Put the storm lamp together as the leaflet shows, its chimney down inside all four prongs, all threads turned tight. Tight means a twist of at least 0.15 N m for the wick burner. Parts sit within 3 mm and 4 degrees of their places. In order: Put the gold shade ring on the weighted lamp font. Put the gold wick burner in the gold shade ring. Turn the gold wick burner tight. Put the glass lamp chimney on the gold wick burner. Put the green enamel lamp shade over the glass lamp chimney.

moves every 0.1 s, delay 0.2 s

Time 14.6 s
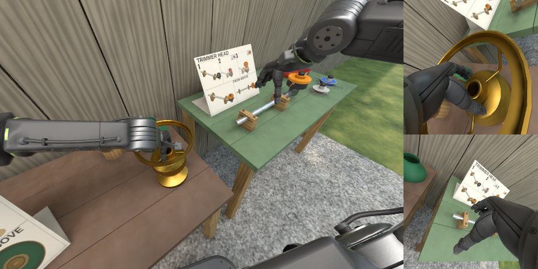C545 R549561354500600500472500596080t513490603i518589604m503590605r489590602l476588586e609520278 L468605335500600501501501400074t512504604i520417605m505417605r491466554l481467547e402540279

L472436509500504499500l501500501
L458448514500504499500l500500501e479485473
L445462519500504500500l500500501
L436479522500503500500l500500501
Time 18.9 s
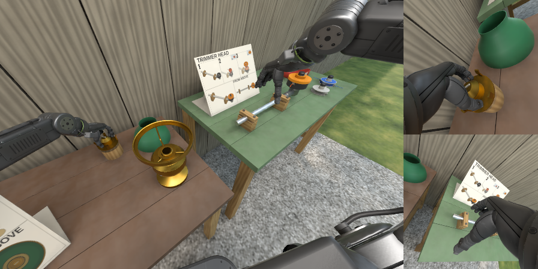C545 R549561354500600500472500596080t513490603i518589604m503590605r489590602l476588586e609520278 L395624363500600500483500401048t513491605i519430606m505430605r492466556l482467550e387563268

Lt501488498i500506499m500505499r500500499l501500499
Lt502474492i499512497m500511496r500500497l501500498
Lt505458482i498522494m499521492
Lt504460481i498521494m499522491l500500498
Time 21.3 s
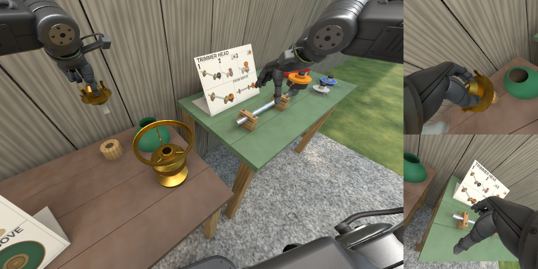C545 R549561354500600500472500596080t513490603i518589604m503590605r489590602l476588586e609520278 L425557352500600501567501426031t513482604i520439605m505437606r491464547l481465543e406511265

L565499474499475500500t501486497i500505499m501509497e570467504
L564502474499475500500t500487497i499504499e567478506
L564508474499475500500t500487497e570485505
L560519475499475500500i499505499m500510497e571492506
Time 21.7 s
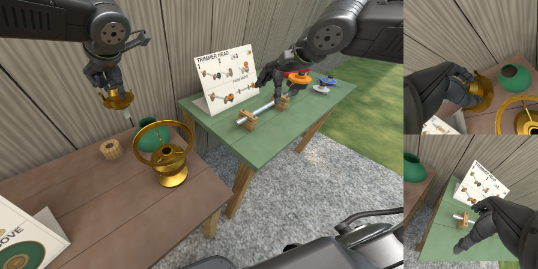C545 R549561354500600500472500596080t513490603i518589604m503590605r489590602l476588586e609520278 L446557344500600501585501447032t513483605i520439605m505437606r491464547l481465543e428499265

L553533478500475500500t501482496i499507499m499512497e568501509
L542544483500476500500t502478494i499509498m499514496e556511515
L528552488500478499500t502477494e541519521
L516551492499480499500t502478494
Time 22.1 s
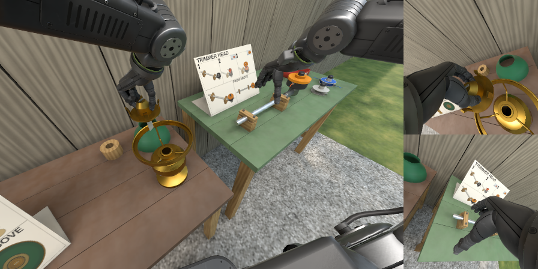C545 R549561354500600500472500596080t513490603i518589604m503590605r489590602l476588586e608520278 L464566337499600501596501472032t513482604i520439605m505437606r491464547l481465543e449498268

L507545495499484499500t501479495m500513496
L502532497500488500500t501480495i499507499m500512496
L500518498t501481495
Lt500482496i499506499
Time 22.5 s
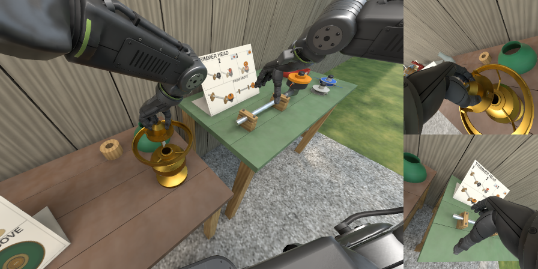C545 R549561354500600500472500596080t513490603i518589604m503590605r489590602l476588586e608519278 L468581335500600500600500492031t513482605i520439605m505437606r491464547l481465543e456504274

Lt500483496i499506499m501511497
Lt500484496i499505499m501510497
Lt500485497
hold
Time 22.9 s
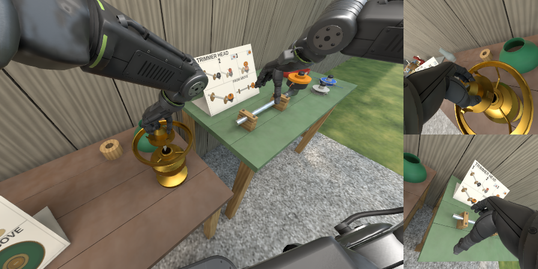C545 R549561354500600500472500596080t513490603i518589604m503590605r489590602l476588586e608519278 L468583335499600500600501495032t513483605i520439605m505437606r491464547l481465543e457505275

Lt500486497i499504499
hold
hold
Lt501483496i500505499
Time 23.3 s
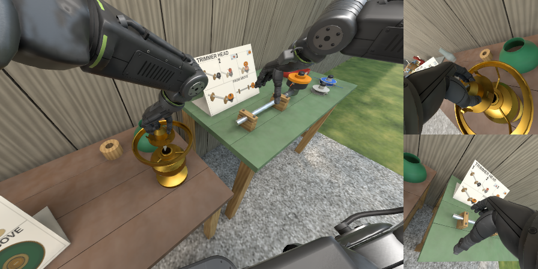C545 R549561354500600500472500596080t513490603i518589604m503590605r489590602l476588586e608519278 L468583335499600500600501494032t512483605i520439605m506437606r491464547l481465543e457505275

Lt501482496i500506499m499511497
L499500498t501481495m499511496
Li499506499
hold
hold
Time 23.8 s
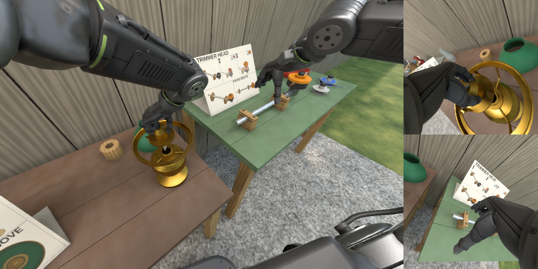C545 R549561354500600500472500596080t513490603i518589604m503590605r489590602l476588586e608519278 L468583335499600500600501494032t513483605i520439605m505437606r491464547l481465543e457505275

L499507500499500500500
L500515501498500501500
L500522501497500501500
L501523501497500501500e500517515
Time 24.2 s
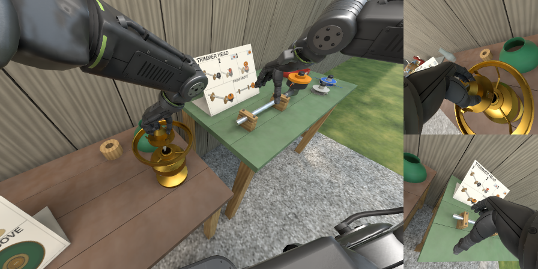C545 R549561354500600500472500596080t513490603i518589604m503590605r489590602l476588586e608520278 L468584335499600500600501494032t513482605i520439605m505437605r491464547l481465543e457507276

L501521500
L500518500498500501500
L500516499
L500513499e497512509
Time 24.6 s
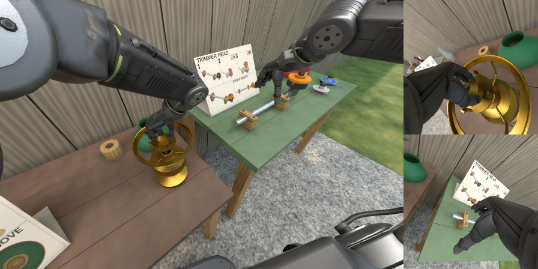C545 R549561354500600500472500596080t513490603i518589604m503590605r489590602l476588586e608520278 L468592336498600496600502495032t513482605i520439605m505437605r491464547l481465543e457511280

L500511499
L499508499t501481495i499507499m500512496
hold
hold
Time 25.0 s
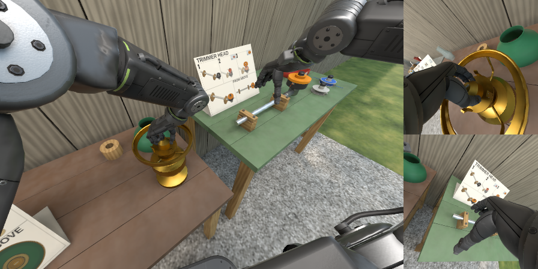C545 R549561354500600500472500596080t513490603i518589604m503590605r489590602l476588586e608520278 L468597336498600495600502495032t513482605i520439605m505437605r491464547l481465543e456514283

hold
L499501498500510500500e490500501
L499501498500522500500t500481495e477499501
L499501497500541500500e455500502
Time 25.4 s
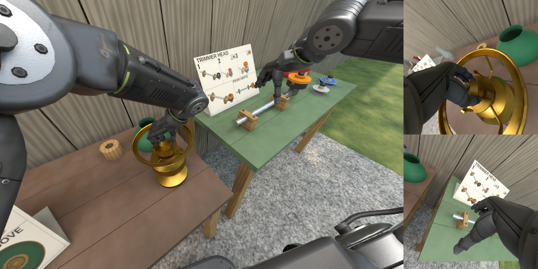C545 R549561354500600500472500596080t513490603i518589604m503590605r489590602l476588586e608519278 L468597336498600496600502494032t513483605i520439605m505437605r491464547l481465543e455514283

L499501498500556499500e437504501
L500501498500567499500e430504496
L500501497500572499500t499479495e428507491
L500501497500574499500e425514487
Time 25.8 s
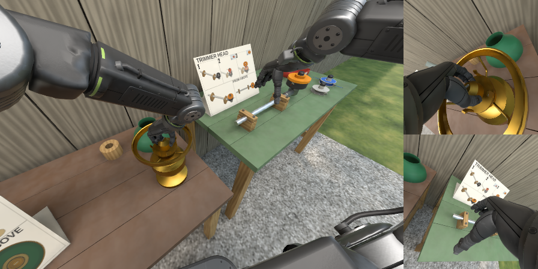C545 R548561354500600500472500596080t513490603i518589604m503590605r489590602l476588586e608519278 L468597336496600496587502451032t514483605i520440605m505438605r491464547l481465543e438514283

L499501497501574500500
L498501497501575500500
L498501497501574500500e442516477
L498501497500569499500
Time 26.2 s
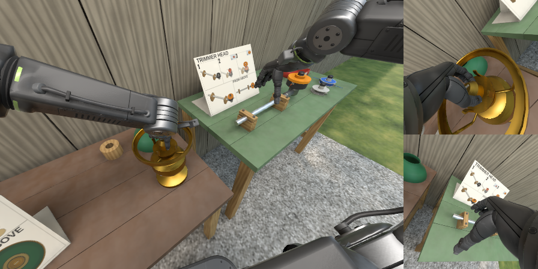C545 R549561354500600500472500596080t513490603i518589604m503590605r489590602l476588586e608520278 L469597336495600500524501403032t514484605i520440605m505439605r491464547l481465543e416518278

L497501497500564499500t498479495m501510497
L497501498501560499500e465533492
L497501499502558499500e465552499
L497501500501557498500
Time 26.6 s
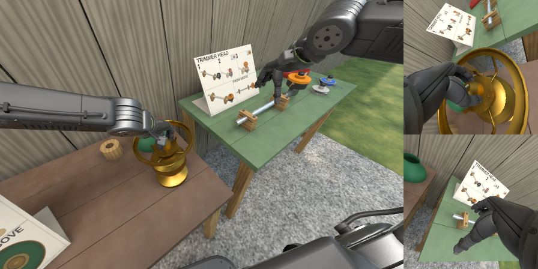C545 R549561354500600500472500596080t513490603i518589604m503590605r489590602l476588586e609520278 L469597335496600502450499413031t514482605i520439605m505437605r491464547l481465543e403523272

L496501500500561498500t498481495
L497501500500567498500
L497501501500572498500e518551528
L497501501500573497500e533533533
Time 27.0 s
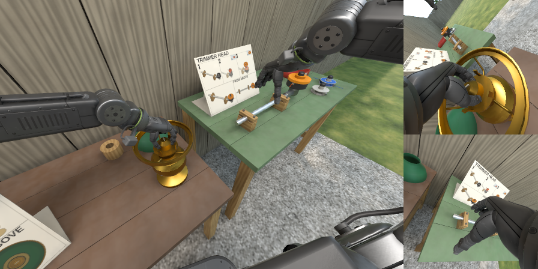C545 R549561354500600500472500596080t513490603i518589604m503590605r489590602l476588586e609520278 L468597335498600504408499461032t513483605i521439605m506437605r491464547l481465543e396543276

L498501500500556497500
L499500500500534498500
hold
hold
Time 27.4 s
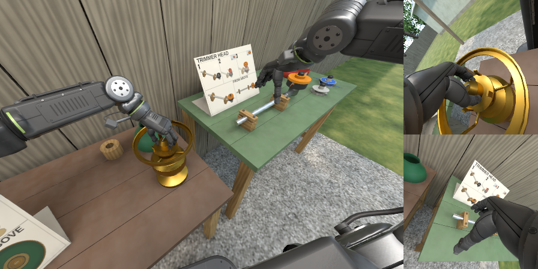C545 R549561354500600500472500596080t513490603i518589604m503590605r489590602l476588586e609520278 L468597335503600504405502532032t513482604i521439606m506437605r491464547l481465543e404552284

hold
hold
L501493500498495502500t499488497i499505499m500508498
L501486500496487503500t500498500i500501500m500501500
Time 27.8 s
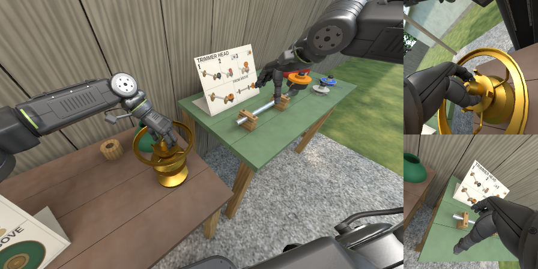C545 R549561354500600500472500596080t513490603i518589604m503590605r489590602l476588586e609520278 L468597335503600503408502539032t513482604i521439606m506437605r491464547l481465543e405552284

L501485500496469503500t500501500i500499500m500499500e488482489
L500488500498451501500t500501500i500498500m500499500e476475478
L499494499500437500500t500501500i500498500m500498500e471468470
L499498498500432499500t500503500i500497500m500497500e478458469
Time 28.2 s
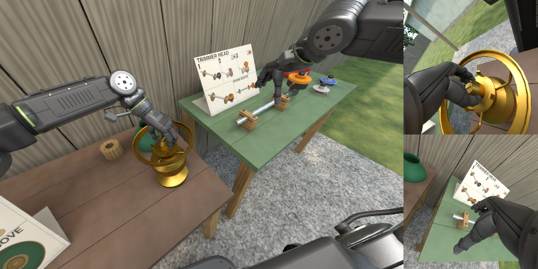C545 R549561354500600500472500596080t513490603i518589604m503590605r489590602l476588586e609520277 L468594335500600500402500521034t513484605i521437606m506436605r491464547l481465543e402547281

L499498498501432498500t500506500i500495500m500495500r500501503l501502502
L500498498501435498500t500505500i499496500m499498500l500501502
L501498498501438498500r500502506l501502505
L500498497501441499500t500501500l500501503e538439492
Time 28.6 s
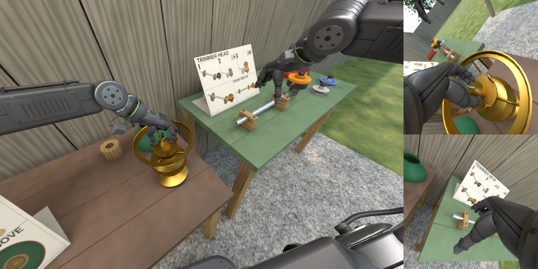C545 R549561354500600500472500596080t513490603i518589604m503590605r489590602l476588586e609520278 L468594335499600499414498449042t513487605i521434606m506432605r491465548l482466544e398531272

L500498498501442499500r500500503e533462500
L499498499501438500500r500500503l500500501
L499499500502433500500r500500502l500500501
L499498501502430501500
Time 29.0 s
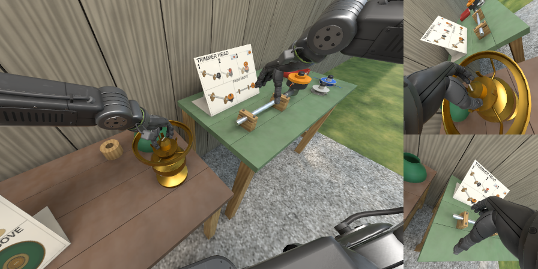C545 R549561354500600500472500596080t513490603i518589604m503590605r489590602l476588586e609520278 L468594335500600498464499407044t513489605i520432606m505432605r491466553l482467547e408516271

L500498500502429501500r500500501l501500501e548498525
L500498499501429502500l501500501e554500524
L500500498500429502500l501500501e563497520
L499500498500428502500l500500501e564500518
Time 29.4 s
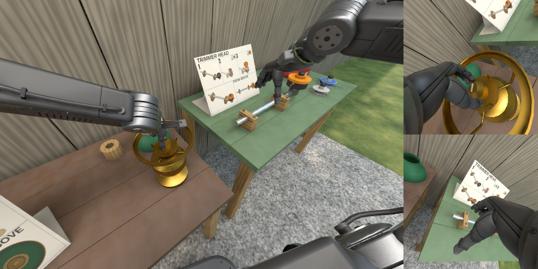C545 R549561354500600500472500596080t513490603i518589604m503590605r489590602l476588586e609520278 L468594335501600499540499408045t513489605i520432606m505432605r491466555l482467548e422513278

L500499498501435502500l500500501e563499512
L501498498501455501500
hold
hold
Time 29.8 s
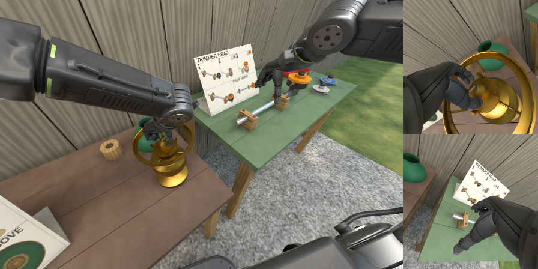C545 R549561354500600500472500596080t513490603i518589604m503590605r489590602l476588586e608519278 L467594335500600500592500462044t513489605i520432606m505432605r491466555l482467550e441513282

hold
L499499498500499500500
hold
hold
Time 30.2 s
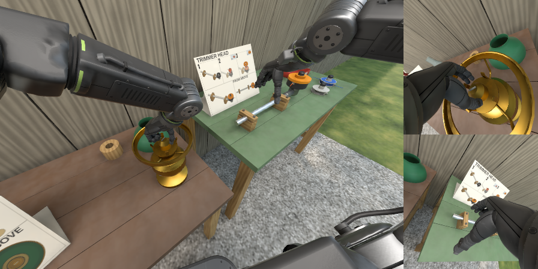C545 R549561354500600500472500596080t513490603i518589604m503590605r489590602l476588586e609519278 L468593335500600500596500474044t513489605i520432606m505432605r491466555l482467550e443513282

L500508500500495500500t500499500i500501500m500501500e509504504
L500514500500492500500t500495500i500505500m500505500e513508506
L500514500500497500500e507509507
L500509499500509500500t500495500i500505500m500505500e492507504
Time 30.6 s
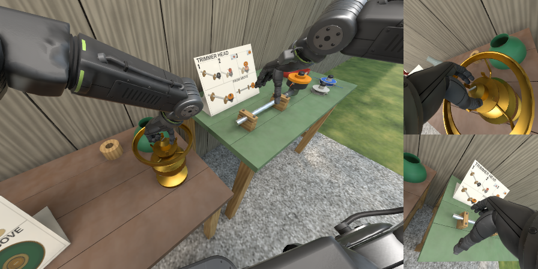C545 R549561354500600500472500596080t513490603i518589604m503590605r489590602l476588586e609520278 L468595335500600500597500476044t513489605i520432606m505433605r491466555l482467550e445514283

L499503499500531500500t500500499i500502500m500501500e470504500
L498500499500551500500t501488498i499507499m500505499
L499499499500564500500t502471491i499514496m500513495r500500498l500500498
L500499498500571500500t504457482i498521493m499520492l501500498e434507487
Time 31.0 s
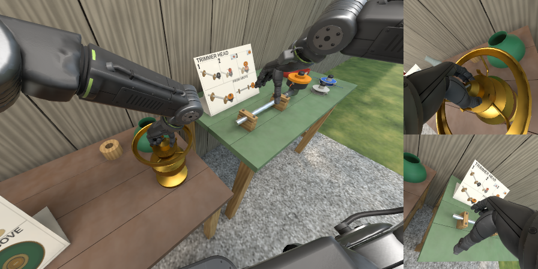C545 R549561354500600500472500596080t513490603i518589604m503590605r489590602l476588586e608519278 L468598335500600500593500462036t513486604i520437606m505437605r491466555l482467550e438515283

L499499497500572499500t502460483i498518494m499517493r500500497e426518485
L498499498501573499500t501463486i498518495l501499498
L498499498501573499500t500469489i498515496m501514495r500500498
L498499497501572499500t498477493i499511497m501510497r500500498l500500498e449517478
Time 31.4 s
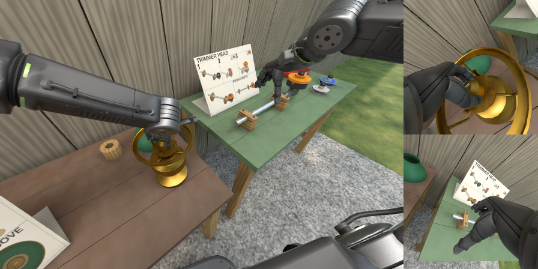C545 R549561354500600500472500596080t513490603i518589604m503590605r489590602l476588586e608520278 L468598335500600499540499408031t515483604i520440605m504439605r491466553l482467548e417518278

L498499497500569499500t497483496i499508498m501507498r500500498l500500498
L498499498501564499500t496488498i499506499m500506499r500500498
L498499499502561499500t497493499i499506499m500506499r500500498l500500498
L498499499502560498500t498495499i500505499m500505499r500499498l500499498
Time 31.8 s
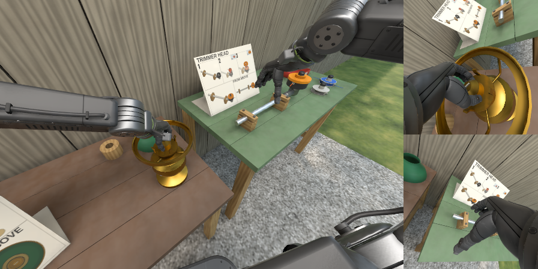C545 R549561354500600500472500596080t513490603i518589604m503590605r489590602l476588586e609520277 L468598335499600498462498407032t514483604i520438605m505437605r491466551l482466545e403523272

L498499500501561498500t499494499i500506500m500507499
L498499499500565498500t499489498i499508499m500508498
L498499499499569498500t499482496i498511498m500511497r500499499
L499499498499572498500t499480495i498512497m500512496e529539533
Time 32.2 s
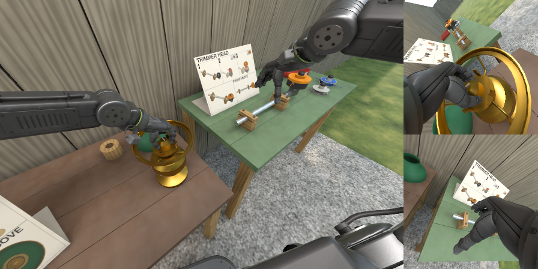C545 R549561354500600500472500596080t513490603i518589604m503590605r489590602l476588586e609520278 L468598335498600500413499451034t513484605i521438606m505437605r492465549l482466543e396541275

L499499498499568498500t499483496m500511497r500499499e539518533
L500499498500549498500t499485497i499511498
Lt500486497i499509498m500509497r500499499
L499499498500510499500t500487497
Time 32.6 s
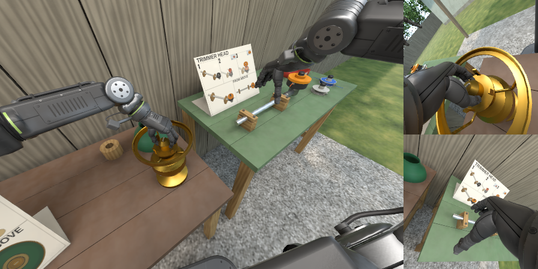C545 R549561354500600500472500596080t513490603i518589604m503590605r489590602l476588586e609520277 L468598335499600500403499525032t512483604i520438605m505437605r492464548l482465543e405550284

L499499498t500487497i499508498m500507498
Lt501488498i499507499
Lt501487498m500508498
L499494499500497500500t501494499i500503499m500504499
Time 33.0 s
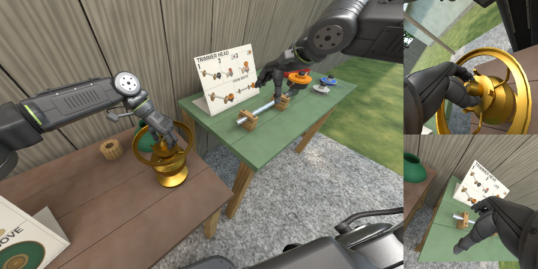C545 R549561354500600500472500596080t513490603i518589604m503590605r489590602l476588586e609520277 L468598335500600500408500539033t512484604i520439605m505438605r492464547l482465543e407550285

L499487499500492500500t499500500i500500499m500499500
L499485499500477500500t500501500i500499500e486484488
L499487499500457500500t500502500i500498500m500499500
L499494499500440500500t500502500i500498500m500498500
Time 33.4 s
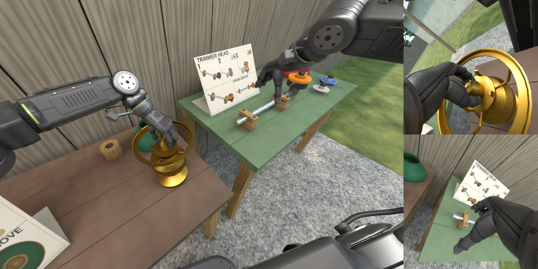C545 R549561354500600500472500596080t513490603i518589604m503590605r489590602l476588586e609520277 L468595335500600500405500531036t512485605i521437605m505436606r492464547l482465543e405548284

L499498499500431500500t500505500i500495500m500496500r500500501l500500501e476459468
L500498498501430499500t500504500r500502503
L501498498501434498500r500502506l500501504
L502498497501438498500t501501500r500501503l500501503e538417481
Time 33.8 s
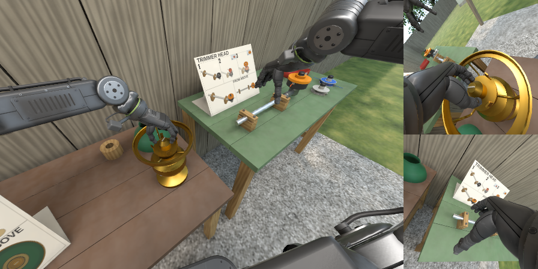C545 R549561354500600500472500596080t513490603i518589604m503590605r489590602l476588586e609520278 L468594335498600499407498462043t512489605i520433605m505433606r492464548l482465544e398536275

L500498498501443498500t501500500r500500502e559417486
L498499497501446499500r500500502l501501503e557436491
L497499498501446500500l501501503e536471500
L498499499501440500500e518500512
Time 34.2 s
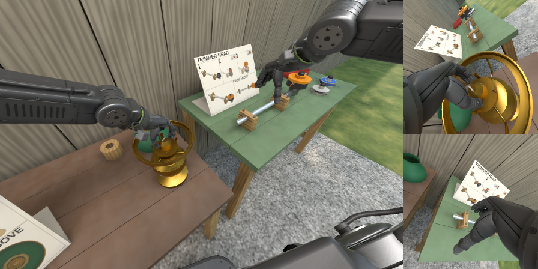C545 R549561354500600500472500596080t513490603i518589604m503590605r489590602l476588586e609520278 L468594335500600499451499413044t512489605i520432605m505432605r492465552l482467547e411511269

L498498501502434500500r500500502e520509520
L499498501502429501500l500500501e526516528
L500498500502427501500
L501499498501427502500r500501501e552507527
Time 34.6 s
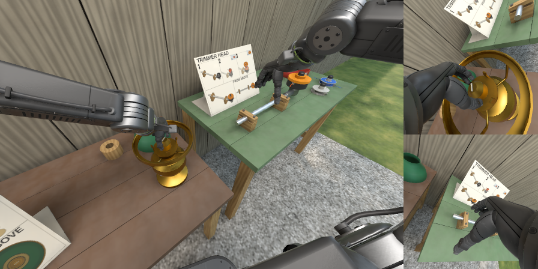C545 R549561354500600500472500596080t513490603i518589604m503590605r489590602l476588586e609520278 L468594335501600499518499402044t513489605i520432605m505432605r492466555l482467550e418511274

L500500498500426501500e563500520
L500500497500427501500e568499516
L500499497500435501500e566498509
L501498497500456502500
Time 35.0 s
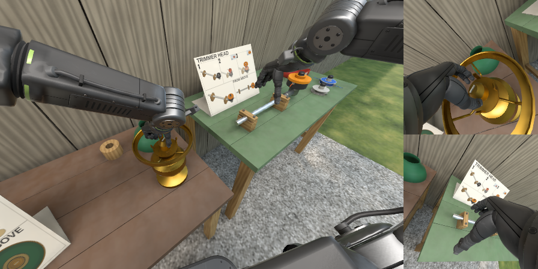C545 R549561354500600500472500596080t513490603i518589604m503590605r489590602l476588586e609520278 L467594335501600500585499447044t513489605i520432605m505432605r492467556l482467550e435513281

hold
hold
hold
L499500499
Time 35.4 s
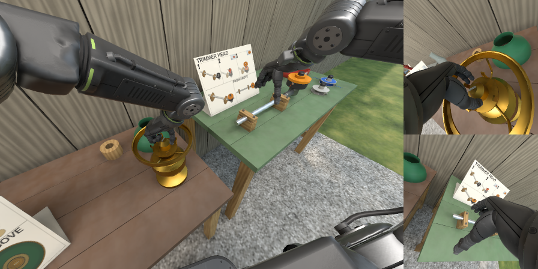C545 R549562354500600500472500596080t513490603i518589604m503590605r489590602l476588586e608519278 L468594335500600500598500482044t513489605i520432605m505432605r492467556l482467550e446512282

Lt500498500i499502500m500502500
L500506500500496500500t500495500i499505500m500505500e507504502
L500513500500492500500m500505500e511508505
L500514500500496500500t500495500i500505500m500505500e507509506
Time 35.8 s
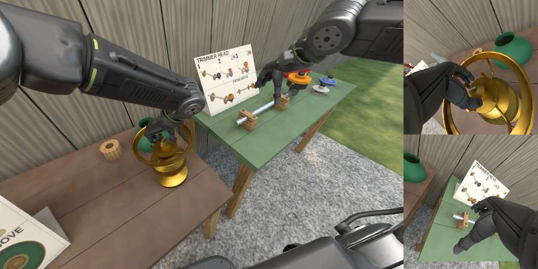C545 R549561354500600500472500596080t513490603i518589604m503590605r489590602l476588586e609520278 L468594335499600500599501483041t513488605i520434605m505434605r492467556l482467550e447513282

L500509500500505500500t500498500i500501500m500501500e494507505
L499504499500525500500t501485497i500506499m500507498r500500498l500500499e472506503
L498501499500543499500t503469490i499514497m499514495l500500498e455503499
L498500499501557499500t504459482i498520494m499520492r500500497l501500498
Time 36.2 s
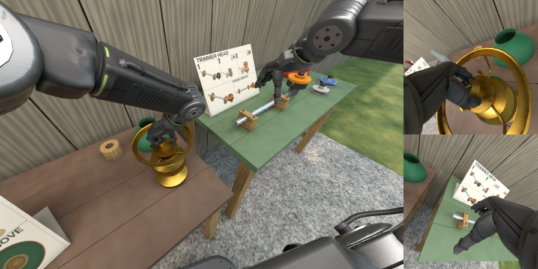C545 R549561354500600500472500596080t513490603i518589604m503590605r489590602l476588586e608520278 L468598335499600499598501480035t513485605i520438605m505438605r492467555l482467550e446515284

L499500499501564499500t503463485i498517495m499517493l501500498
L499500498500566499500t502464486i498517495m500516494r500500498l501499498e437507487
L499499498500567500500t501470490i499514497m501513496r500500498e429520487
L498499498500566500500t500478494i499510498m501510497r500500498l500500498
